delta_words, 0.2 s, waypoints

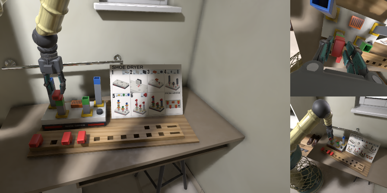R -382 406 718, 0 100 1, 98 0 17, 40. Camera 633, 3 51 86, 100 -6 0

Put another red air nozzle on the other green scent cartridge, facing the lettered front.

R right 4 up 37 near 7 ccw 1 open 4
